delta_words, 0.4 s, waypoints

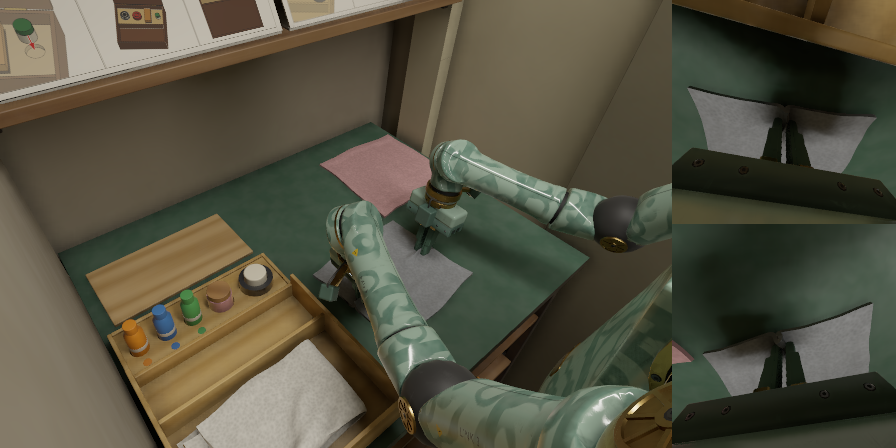R 213 678 652, -13 98 -13, 65 -1 -76, 7. L 80 678 520, 15 98 14, -64 -1 77, 7. Base. Camera 1495, 3 69 72, 100 -4 0

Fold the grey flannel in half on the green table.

R up 5 tipaway 1 tipleft 1 open 1 L left 2 up 5 away 2 tipaway 1 tipleft 1 close 3 B500500500
